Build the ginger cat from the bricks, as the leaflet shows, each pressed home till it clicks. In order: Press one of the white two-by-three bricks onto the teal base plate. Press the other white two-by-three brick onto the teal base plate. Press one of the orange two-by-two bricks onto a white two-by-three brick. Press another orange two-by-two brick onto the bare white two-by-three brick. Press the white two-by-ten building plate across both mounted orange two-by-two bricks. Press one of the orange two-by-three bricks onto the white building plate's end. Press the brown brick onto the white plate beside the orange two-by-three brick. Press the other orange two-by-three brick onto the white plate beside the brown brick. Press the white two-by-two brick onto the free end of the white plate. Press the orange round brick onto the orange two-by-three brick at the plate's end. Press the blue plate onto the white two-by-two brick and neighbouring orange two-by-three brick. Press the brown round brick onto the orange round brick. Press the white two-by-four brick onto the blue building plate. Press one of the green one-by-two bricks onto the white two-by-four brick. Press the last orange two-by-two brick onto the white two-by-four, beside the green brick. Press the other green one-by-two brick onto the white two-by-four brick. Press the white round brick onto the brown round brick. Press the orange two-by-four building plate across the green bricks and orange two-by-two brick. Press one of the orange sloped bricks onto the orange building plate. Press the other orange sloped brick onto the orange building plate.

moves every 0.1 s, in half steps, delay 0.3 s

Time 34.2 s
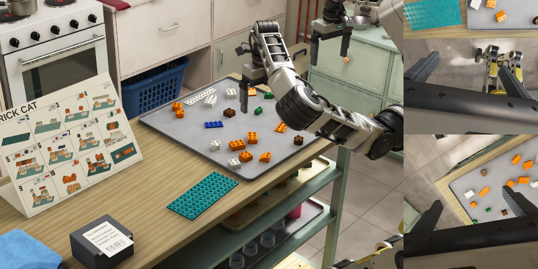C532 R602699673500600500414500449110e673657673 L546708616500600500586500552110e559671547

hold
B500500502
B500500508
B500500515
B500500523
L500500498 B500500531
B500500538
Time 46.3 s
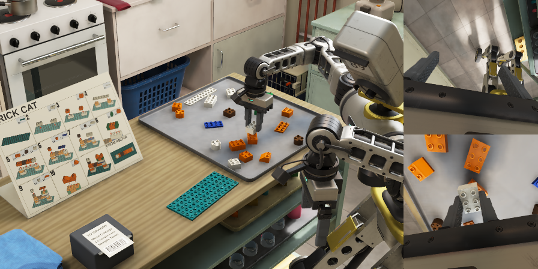C532 R543761670500600500421500561030e595710715 L561708489500600500492500600110e628671470

R439500414
R441500413500502500500
R441500411
R442500409e426490428
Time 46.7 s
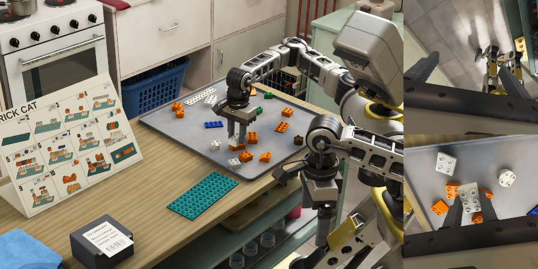C532 R529761651500600500421500561030e572707704 L561708489500600500492500600110e628671470

R444502409
R446502409
R448504409
R448506407498502502500
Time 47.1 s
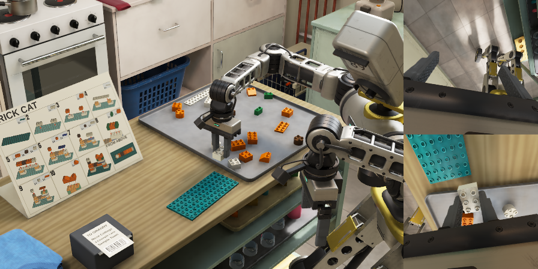C532 R516761631501600501422500562030e555706687 L561708489500600500492500600110e628671470

R450506407
R452508409
R457512418
R466520436
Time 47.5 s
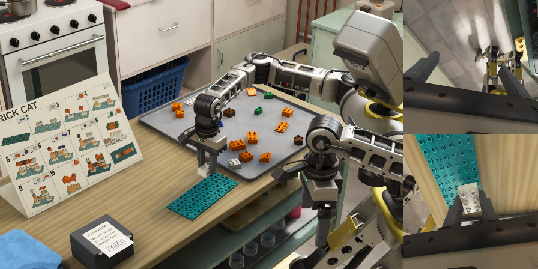C532 R505762610501600500422500563030e545707667 L561708489500600500492500600110e628671470

R478528459
R489532479
R496524492
R498510498
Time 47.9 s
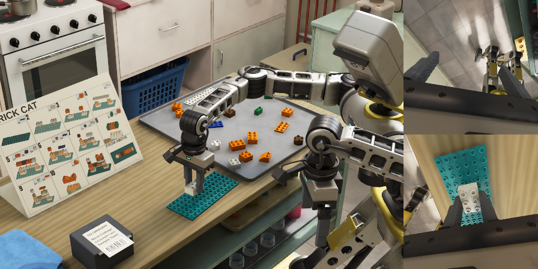C532 R497766593500600500422500563030e541709650 L561708488500600500492500600110e628671470

hold
R500500500
hold
R502502500
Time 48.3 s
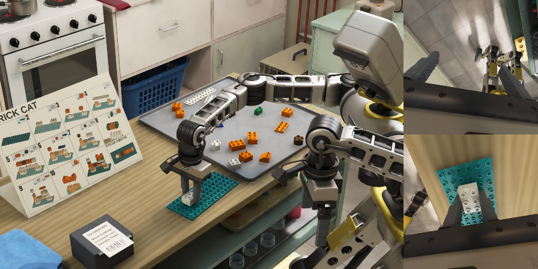C532 R496770592500600500422500563030e541711648 L561708489500600500492500600110e628671470

R502506500
R502506502
R500504502
hold
hold
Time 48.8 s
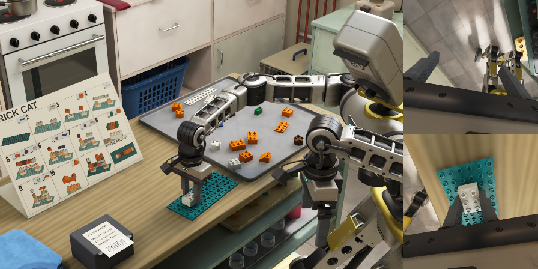C532 R497770592500600500422500563030e541711649 L561708489500600500492500600110e628671470

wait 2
R500502498
R500504498
R500508500
R500510502
R500514502
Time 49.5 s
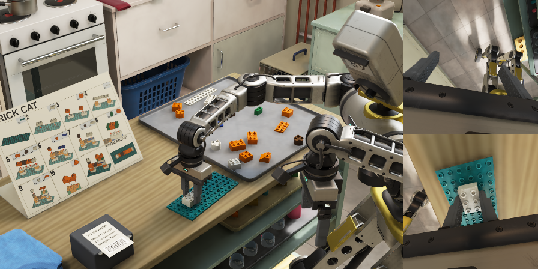C532 R497771592500600500422500563030e541712649 L561708489500600500492500600110e628671470

R500520502
R500526502
R500530502
R502534502
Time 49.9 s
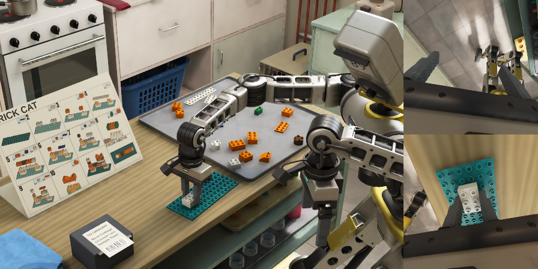C532 R497771592500600500422500563030e541712648 L561708489500600500492500600110e628671470

R502536502
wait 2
R500540502
R500544502
R502546502
hold
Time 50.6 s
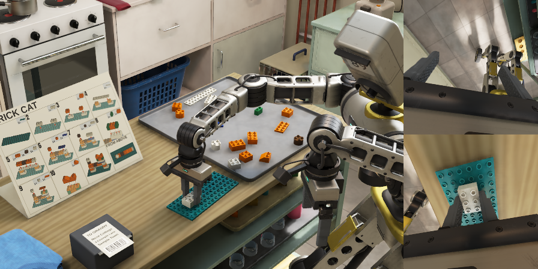C532 R497771591500600500422500563030e541712648 L561708489500600500492500600110e628671470

hold
R502550502
R502554502
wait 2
R502558502
R502562502
hold
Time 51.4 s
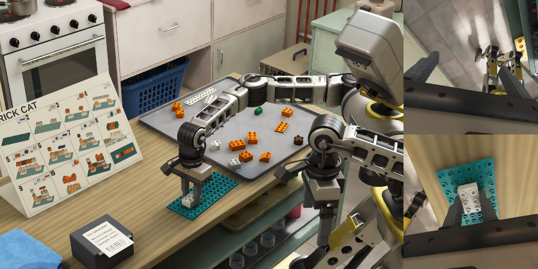C532 R497771591499600499422500563030e541712648 L562707489499600500492500600110e628671470

hold
R502532502
R502506500502500498510
R502500500
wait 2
R498496500
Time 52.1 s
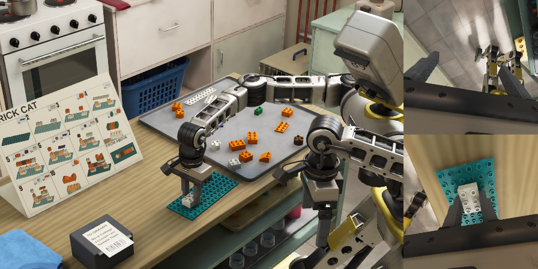C532 R497772591500600500422500563040e541712648 L561708489500600500492500600110e628671470

R498478500
R500462500500500500469
R500472500
hold
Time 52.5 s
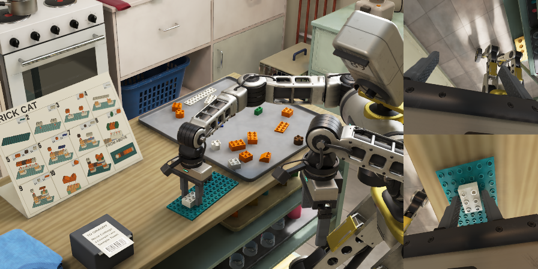C532 R497770592500600500422500563040e541711648 L561707489500600500492500600110e628671470

R500500500
hold
R500506500
R500512500
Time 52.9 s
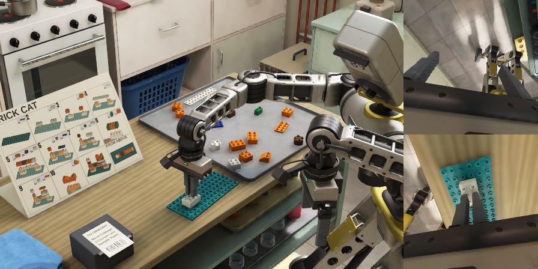C532 R497766592500600500422500563008e541709648 L561708489500600500492500600110e628671470

R500516500
R500516500
R500522500
R500528500
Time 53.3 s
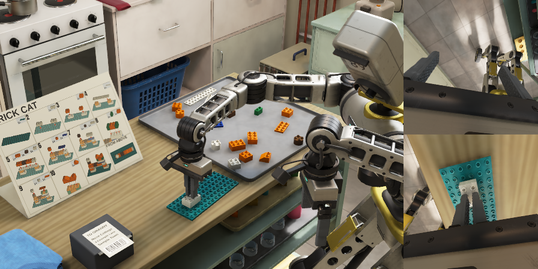C532 R497767591500600500422500563008e541710648 L561708489500600500492500600110e628671470

R502536500
R502540502
R502542502
hold
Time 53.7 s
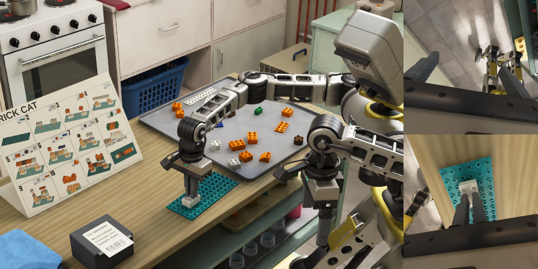C532 R497767591499600500422499563008e541710649 L561707489500600500492500600110e628671470

hold
R502548502
R502552502
R502554502
hold
hold
R502556502
R502558502
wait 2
R502526500
R502498500502500496536
R502490500
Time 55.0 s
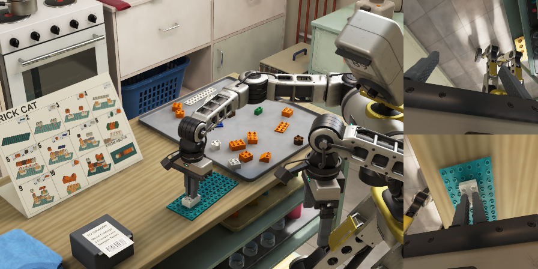C532 R497767591498600499422499563008e541710649 L562707489500600500492500600110e628671470

hold
hold
R498502500
R498514500
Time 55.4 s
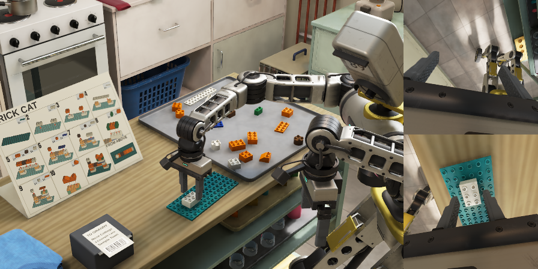C532 R497766591500600500422500563044e541709648 L561707489500600500492500600110e628671470

R498526498
R500528498
R500522500
hold
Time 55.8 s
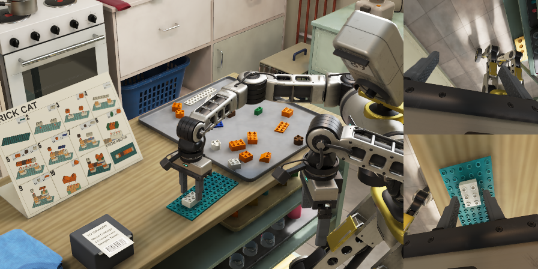C532 R496768591500600500422500563044e541710648 L561707489500600500492500600110e628671470

hold
R500500500500500500460
R500500500500500500460
R500502500500500500465
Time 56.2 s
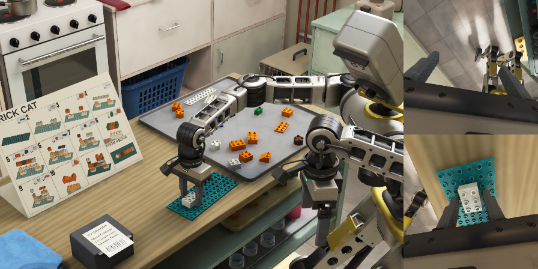C532 R497771591500600500422500563044e541712648 L561708489500600500492500600110e628671470

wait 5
R500500500
hold
R500500502
hold
R500502502
R500508500
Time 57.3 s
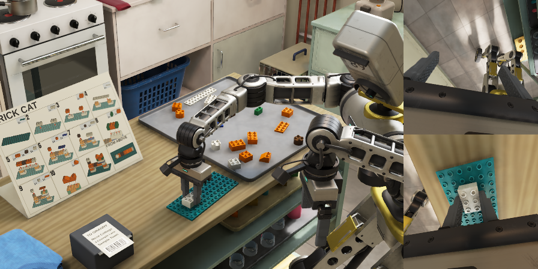C532 R497771591500600500422500563030e541712648 L561708489500600500492500600110e628671470

R500512500
R502518500
R502524500
R502530500
R502536500
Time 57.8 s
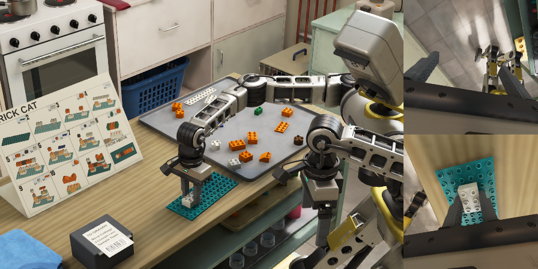C532 R497771592500600500422500563030e541712648 L561708489500600500492500600110e628671470

R502540500
R502536500
hold
hold
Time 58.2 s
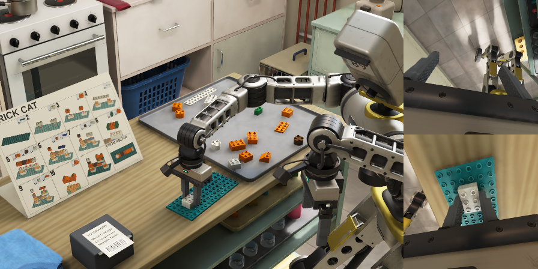C532 R496772592499600500422500563030e541712648 L561708489500600500492500600110e628671470

R502520500
R502504500502500498510
R502502500
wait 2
R500496500
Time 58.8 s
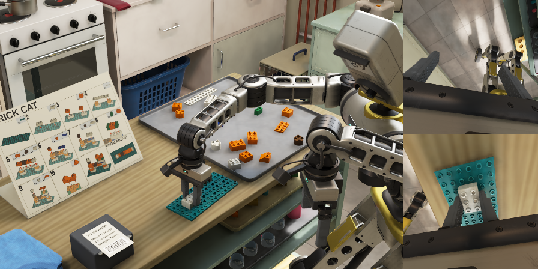C532 R496772591500600500422500563040e541712648 L561708489500600500492500600110e628671470

R500482500
R500464504
R503454522500498500500
R511454543500494500504
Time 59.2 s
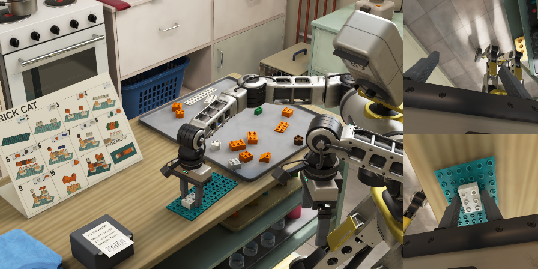C532 R497772592500600501422500563040e541712648 L561708489500600500492500600110e628671470

R518468571502490498500
R524486593504486496500
R524496603504486498500e530490592
R526500605504486498500e535490590
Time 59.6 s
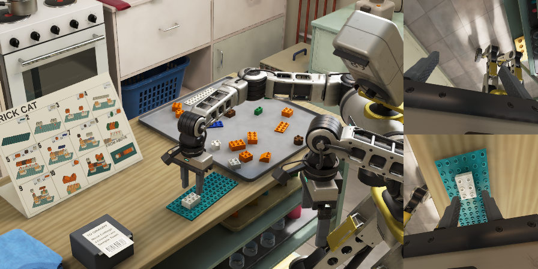C532 R498762598500600501420500560044e542707658 L561708489500600500492500600110e628671470

R526500605504486496500
R526500603504486496500
R526500603504486498500
R526500603504486498500
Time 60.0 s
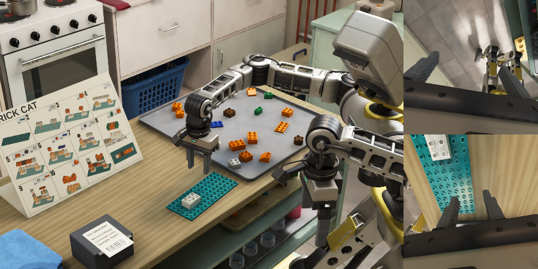C532 R503761621501600504414499551044e549706677 L561708489500600500492500600110e628671470

R524500605504486498500
R524502605504486498500
R524502603504486498500
R524500603504486498500
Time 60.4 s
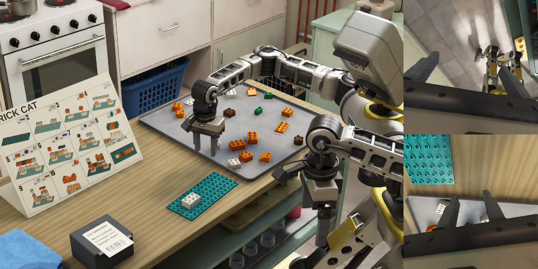C532 R508761644503600506409500542044e560706693 L561708489500600500492500600110e628671470

R524500603504486498500
R526500603504486498500
R526500603504486498500
R526500605504486500500
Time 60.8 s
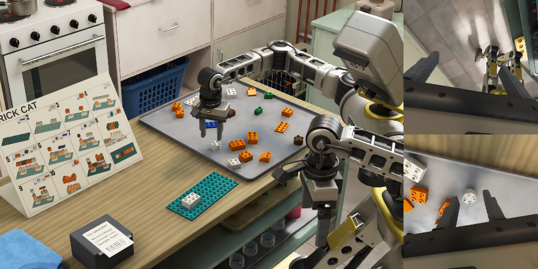C532 R513761667503600509405500532044e573707704 L561708489500600500492500600110e628671470

R524500605504486500500
R524500603504486498500
R524500603506486498500
R524500603506484500500
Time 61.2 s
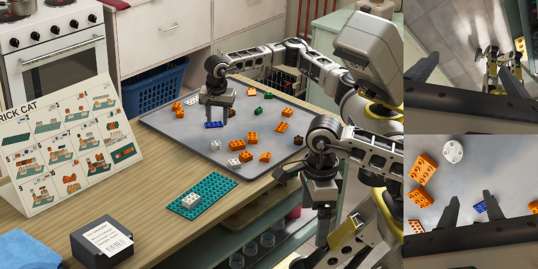C532 R519761690502599512402500521044e586709712 L561708489500600500492500600110e628671470

R524500603504484500500
R524500603504486500500
R524500605504486500500
R524500603504486500500
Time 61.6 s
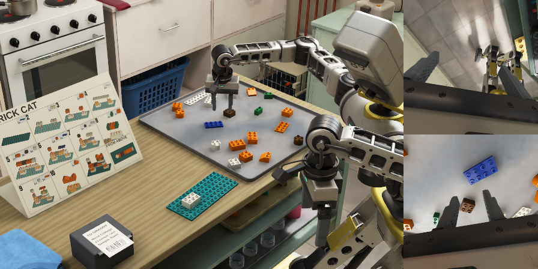C532 R524761713502599515400500510044e595710715 L561708489500600500492500600110e628671470

R524500603504486500500
R524500601506486500500
R522504591504486500500
R519510577504488502500
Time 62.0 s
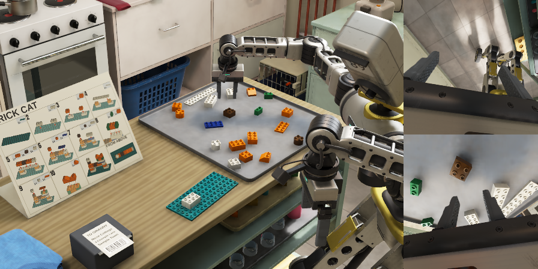C532 R528761736500598518400500500044e600710716 L561708489500600500492500600110e628671470

R513518555504492502500
R508522534502496500500
R503514514
R500506504
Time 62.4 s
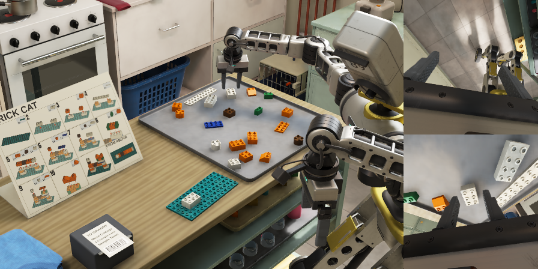C532 R533763755498598520400500490044e601711717 L561708489500600500492500600110e628671470

hold
hold
R496518498
R494534500500498500500
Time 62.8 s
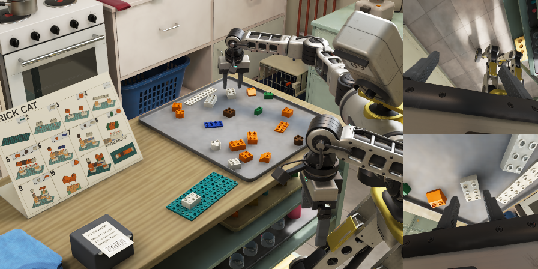C532 R533765758498598521401500489044e600711717 L561708489500600500492500600110e628671470

R496532500
R500522500
R500512500
hold
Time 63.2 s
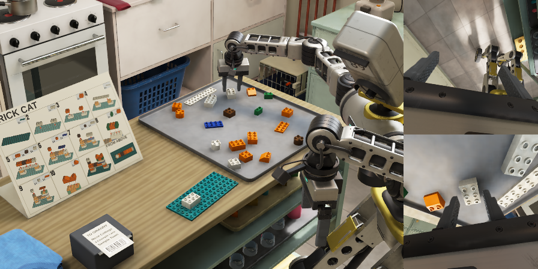C532 R533770758498598521401500488044e599711716 L561708489500600500492500600110e628671470

hold
hold
R500500500500500500460
R500500500500500500460
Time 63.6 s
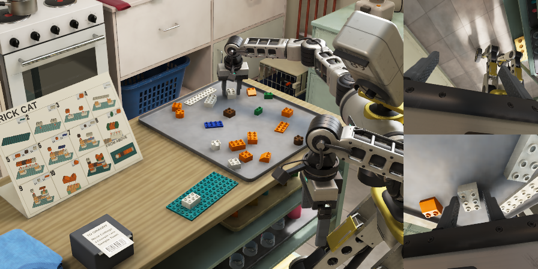C532 R532772758498598521401500488044e599712716 L561708489500600500492500600110e628671470

R500500500500500500462
hold
R500490500
R500472500
R499456488500502500500
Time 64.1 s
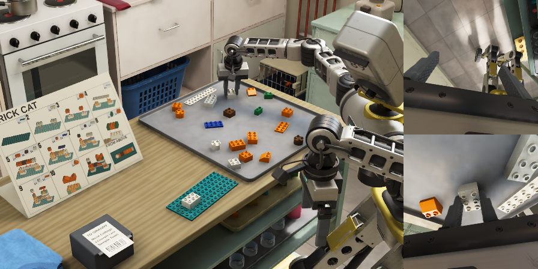C532 R532772758498598521401500488030e599712716 L561708489500600500492500600110e628671470

R496448468500506500500
R492456440500510500500
R489472415500514500500
R486486401500516500500
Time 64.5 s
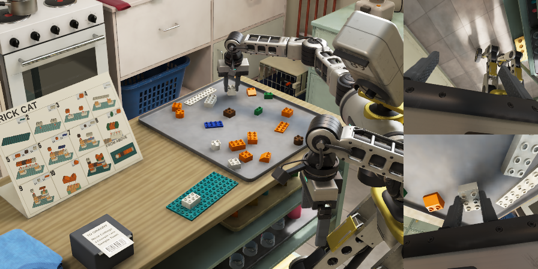C532 R532765756498598521401500489030e601711717 L561708489500600500492500600110e628671470

R486494395500518498500
R486500393500518498500
R485502391498516500500
R486502393498518500500
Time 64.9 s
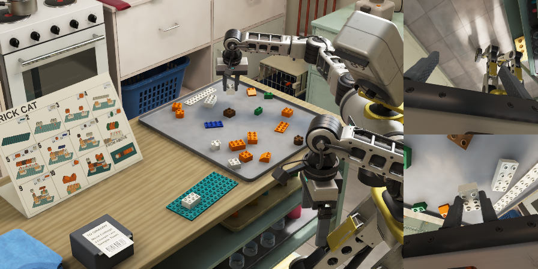C532 R530759737500598522400500500030e602710717 L561708489500600500492500600110e628671470

R486502393498518500500
R486502395500518500500
R486500395500518500500e453494485 Le500500500
R486500393498518500500
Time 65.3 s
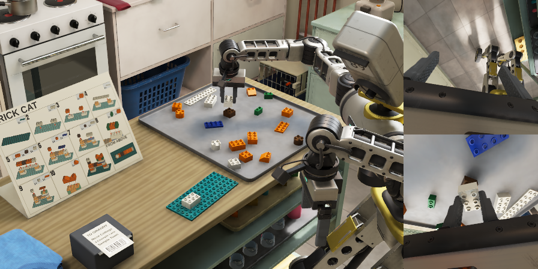C532 R528760713503598521401500514030e596711715 L561708489500600500492500600110e628671470

R486500393498518500500
R486502395500518500500
R486500395500518500500
R486500393498516500500
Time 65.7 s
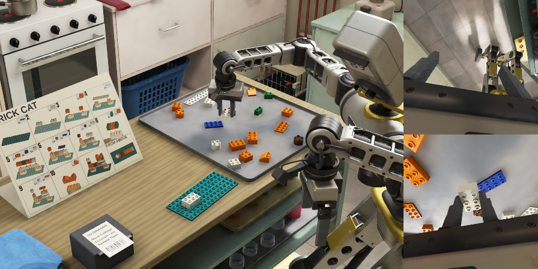C532 R525760689505598521404500527030e584710711 L561708489500600500492500600110e628671470

R486500393498516500500e433496456
R486502395500518500500e433494448 Le500496500
R486502395500518500500
R486500395500518500500
